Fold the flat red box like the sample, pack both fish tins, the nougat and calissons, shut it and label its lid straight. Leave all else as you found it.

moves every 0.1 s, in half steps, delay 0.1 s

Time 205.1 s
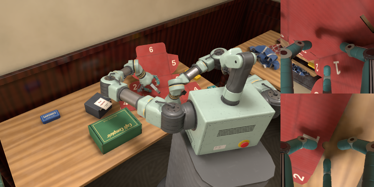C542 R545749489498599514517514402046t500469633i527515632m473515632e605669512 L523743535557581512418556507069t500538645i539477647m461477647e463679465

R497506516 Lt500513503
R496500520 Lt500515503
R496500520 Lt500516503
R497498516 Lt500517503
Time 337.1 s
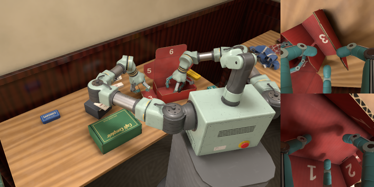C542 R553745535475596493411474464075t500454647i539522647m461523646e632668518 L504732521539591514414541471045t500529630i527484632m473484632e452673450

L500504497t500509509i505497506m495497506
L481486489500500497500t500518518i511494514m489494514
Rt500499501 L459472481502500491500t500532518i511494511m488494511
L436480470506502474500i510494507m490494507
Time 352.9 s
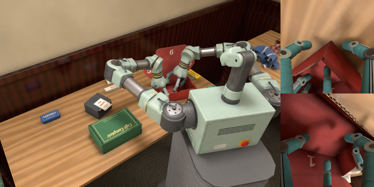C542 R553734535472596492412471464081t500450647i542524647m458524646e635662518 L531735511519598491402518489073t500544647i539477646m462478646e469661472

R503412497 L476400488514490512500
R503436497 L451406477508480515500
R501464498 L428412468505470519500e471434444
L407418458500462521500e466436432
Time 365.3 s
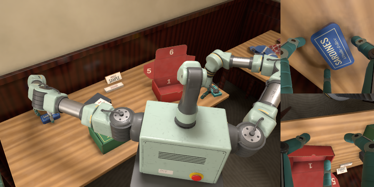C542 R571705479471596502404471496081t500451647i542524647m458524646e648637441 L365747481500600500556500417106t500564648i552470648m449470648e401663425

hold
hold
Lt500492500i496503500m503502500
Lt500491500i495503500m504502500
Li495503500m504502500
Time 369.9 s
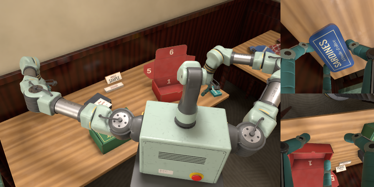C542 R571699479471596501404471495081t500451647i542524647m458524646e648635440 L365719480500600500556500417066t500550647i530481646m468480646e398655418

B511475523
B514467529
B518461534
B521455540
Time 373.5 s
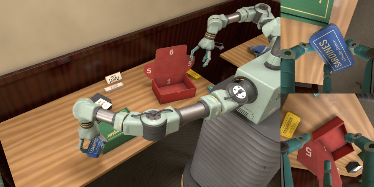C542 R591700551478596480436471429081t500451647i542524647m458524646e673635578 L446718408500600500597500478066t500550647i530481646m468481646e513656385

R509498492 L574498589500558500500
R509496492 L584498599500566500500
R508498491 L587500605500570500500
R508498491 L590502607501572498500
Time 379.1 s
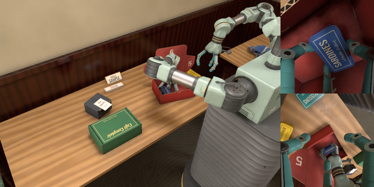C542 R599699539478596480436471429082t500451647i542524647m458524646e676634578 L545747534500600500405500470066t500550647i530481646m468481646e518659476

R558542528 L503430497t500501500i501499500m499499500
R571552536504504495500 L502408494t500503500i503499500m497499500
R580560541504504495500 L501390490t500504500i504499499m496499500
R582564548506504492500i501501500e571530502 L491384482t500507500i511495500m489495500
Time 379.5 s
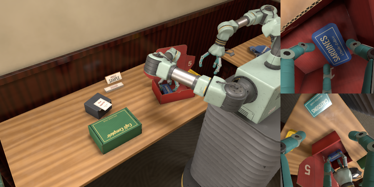C542 R608707544480596482434473430100t500442647i550529647m450529647e683637579 L545736534500600500405500470071t500553647i532480646m466480646e518654474

R569566558506506490500e554528501 L471402457t500505500i514493500m487493500
R546562570509508486500e527522502 L447426432t500501500
R503546578510510485500e481510505 L428454411t500497500i507497500
R460528582513510485500 L419470401m498499500
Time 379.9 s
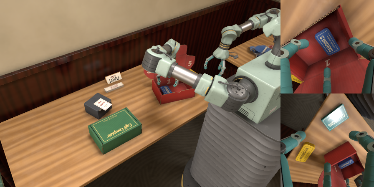C542 R619718555485598486430479431101t500441647i551529647m450529646e694642580 L540720527500600500405500470093t500558647i545474646m454473646e515643466

R428512580514510483500 L416480398e465484390
R414506577513510485500 L419482398t500499500
R417500568512508486500 L424482404
R425498562512508489500 L433482412
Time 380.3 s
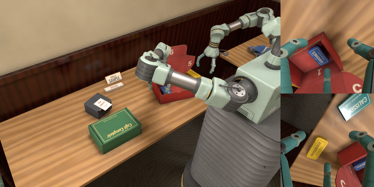C542 R608721569494600494425491434101t500441647i551529647m450529646e681641580 L526717510500600500405500470093t500555647i547473646m453473646e508639447

R435498553511506491500 L442484426
R447498544509506492500 L453488437
R466498529 L471492460
hold
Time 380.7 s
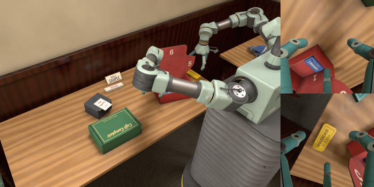C542 R597721578499600499422499437101t500441647i551529647m450529646e666641579 L516715498500600500405500470093t500555647i547473646m453473646e506639431

hold
hold
R503498500
L503496500
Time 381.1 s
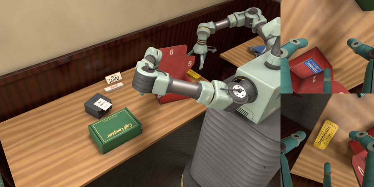C542 R596721579500600500422500437101t500441647i551529647m450529646e663641578 L515715497500600500405500470093t500555647i547473646m453473646e506639428

hold
hold
L503496500
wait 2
Rt500498500i501501500m498501500
Rt500493501i506503501m493504501
Rt500485501i513507501m487508501
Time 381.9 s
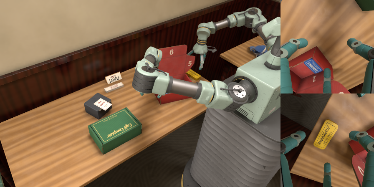C542 R595721579500600500422500437103t500440647i551530647m448530647e663641578 L515715497500600500405500470093t500555647i547473646m453473646e506639429

Rt500480500i517510500m483510500
Rt500488500i514508499m487508499
Rt500492499i507504499m493504499
Rt500496499
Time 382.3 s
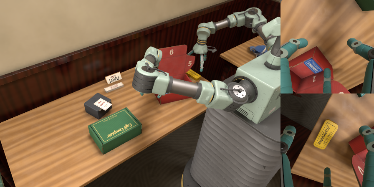C542 R595721579500600500422500437142t500421648i570540647m430541647e663641578 L515715497500600500405500470093t500555647i547473646m453473646e506639429

Rt500498499
hold
R500506500t500509500i493496500m507495500
R493520502t500512500i490494500m511494500
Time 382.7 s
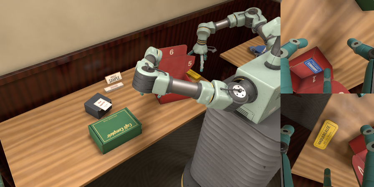C542 R595721579500600500422500437142t500418647i570541647m429541647e663641578 L515715497500600500405500470093t500555647i547473646m453473646e506639429

R487536503t500511500i491495500m510494500
R482550506501498498500t500508499i491495499m509495499
R479558506t500506500i491495500m510494500
R479564506500496500500t500505500i492496500m504498500
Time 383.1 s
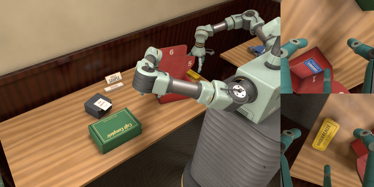C542 R593728580500600500422500437116t500433647i557533647m443533647e661644578 L515715497500600500405500470093t500555647i547473646m453473646e506639429

R481564505t500506500i496498500m504498500
R486560504t500501500i498498500m504498500
R492556501t500507501i486491500m517490500 L503496500
R497550500t500502500i499499500m501499500
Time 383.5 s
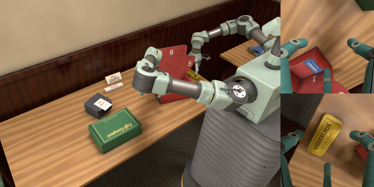C542 R590739581500600500423500436104t500438647i551529647m450529647e655652578 L515715497500600500405500470093t500555647i547473646m453473646e506639429

R501542498t500506500i495497500m504497500
R503536500t500500499i506504499m493504499
R503526500m495503500
hold
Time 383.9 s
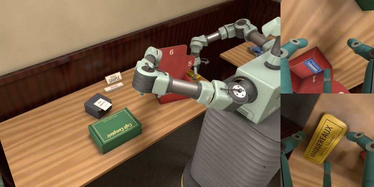C542 R589746581500600500423500436096t500442647i548527647m453527647e654658578 L515715497500600500405500470093t500555647i547473646m453473646e506639429

hold
hold
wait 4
R504496501
hold
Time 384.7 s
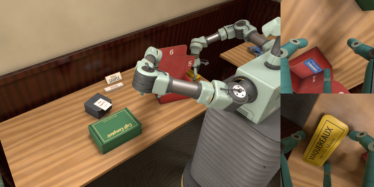C542 R589748581500600500423500436101t500441646i551529646m449529647e654659578 L515715497500600500405500470093t500555647i547473646m453473646e506639429

hold
hold
Rt500506500i496497500m503498499
Rt500507500i495497500
Ri495497500m504498500
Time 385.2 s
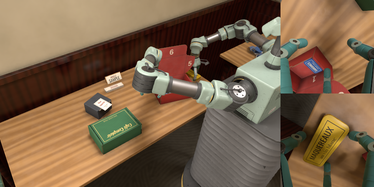C542 R589748581500600500423500436096t500444646i549528646m451528646e654659578 L515715497500600500405500470093t500555647i547473646m453473646e506639429

Rt500502500i495497500m505497500
Ri495497500m505497500
Ri495498500m505497500
Rt500505500i495498500m505497500
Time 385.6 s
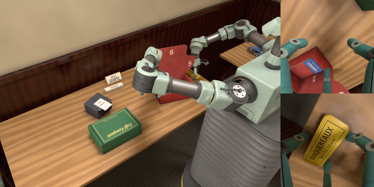C542 R589748581500600500423500436085t500448646i543525646m456525646e654659578 L515715497500600500405500470093t500555647i547473646m453473646e506639429

Ri495498500m504498500
Rt500505500i496497500m504498500
Rt500505500i496497500m504498500
Rt500505500i496497500m504498500
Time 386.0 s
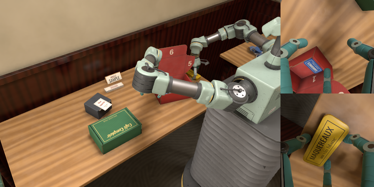C542 R589748581500600500423500436074t500453646i538522646m461522646e654659578 L515715497500600500405500470093t500555647i547473646m453473646e506639429

Rt500505500i496498500m504498500
Rt500499500i500500501m504497500
Rt500499500i501500500m504497500
Rm504497500
Rm504497500
Rt500503500i497498500m502498500
Rt500507499i493495499m505496499
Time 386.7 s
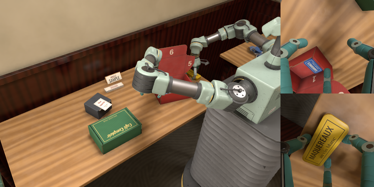C542 R589748581500600500423500436068t500454647i536521646m467520647e654659578 L515715497500600500405500470093t500555647i547473646m453473646e506639429

Rt500510498i489493497m509494497
Rt500510498m509493497
Rt500512498i492493498m509492497
Ri495493499m506492498
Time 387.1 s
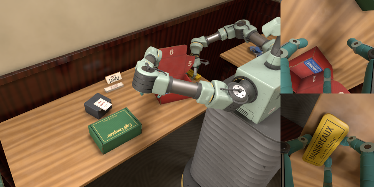C542 R589748581500600500423500436060t500456646i530519645m471519646e654659578 L515715497500600500405500470093t500555647i547473646m453473646e506639429

Rt500511498i496493499m505491498
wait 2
R503476497i497492499m504491498
R503454497e498468499
R501422498
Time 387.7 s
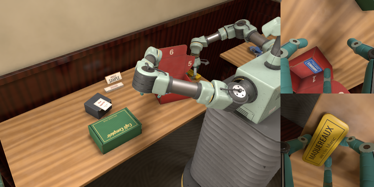C542 R589746581500600500423500436059t500455646i529519646m472518646e654659578 L515715497500600500405500470093t500555647i547473646m453473646e506639429

R505400497
R519384493500502500500i498492498m503490498
R540382484500504500500
R574406471500508500500
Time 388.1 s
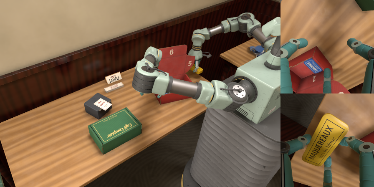C542 R591730581500600500423500436059t500455646i529518646m472518646e656648578 L515715497500600500405500470093t500555647i547473646m453473646e506639429

R601436457500512500500i499492499m502491498
R614466439500516500500
R608482421500518500500
R578492398500518500500
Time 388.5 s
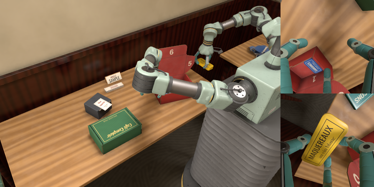C542 R606720573500600500419500442059t500455646i529518646m472517645e671639579 L515715497500600500405500470093t500555647i547473646m453473646e506639429

R542494379498518499500e504490498
R498496368498518499500e451496496
R465498371498518499500e413500492
R431502390500518500500e382510485
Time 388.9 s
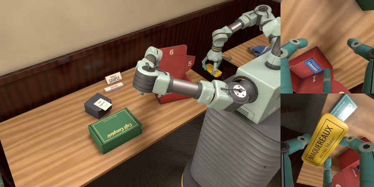C542 R613719554500600500413500451059t500454646i529518646m472517645e676637579 L515714497500600500405500470093t500555647i547473646m453473646e506639429

R404504412500516500500e366516476
R383506444500516500500e367518469
R371508467498514499500e376518464
R367508488499514502500
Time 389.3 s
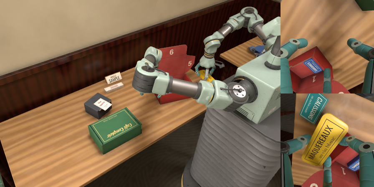C542 R596721540500600501409501459059t500454646i529518646m472517645e655639576 L515715497500600500405500470093t500555647i547473646m453473646e506639429

R365508496499512502500
R374508501500510503500
R384506502502510501500
R399506502502508501500
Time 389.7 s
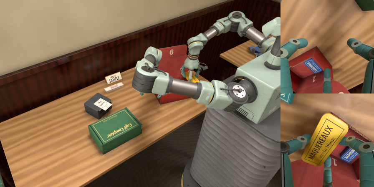C542 R574723539501600500406501466059t500454646i529518646m472517645e637642568 L515715497500600500405500470093t500555647i547473646m453473646e506639429

R418502502502508501500
R448502500
hold
hold
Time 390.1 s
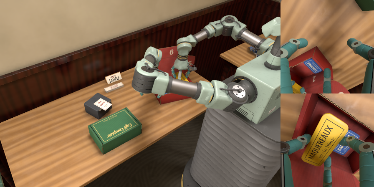C542 R560724539501600500405501470059t500454646i529518646m472517645e625645561 L515715497500600500405500470093t500555647i547473646m453473646e506639429

R503496500
Ri500492499
hold
R503506500
R503526500i492495498m508495498
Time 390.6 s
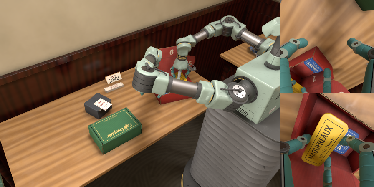C542 R560724539500600501405500470060t500454646i530517646m472517645e624645560 L515715497500600500405500470093t500555647i547473646m453473646e506639429

R504544501499498502500
R504554501
R504558501i495494498m505492498
R503558500500500500500
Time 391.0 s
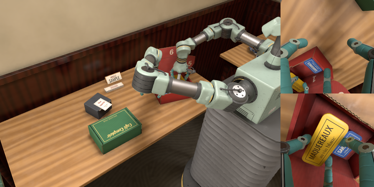C542 R560730539500600500405500469057t500455646i527518646m475519645e624650561 L515715497500600500405500470093t500555647i547473646m453473646e506639429

R503558500
R501556498i497493498m503492498
R503550500
R503542500
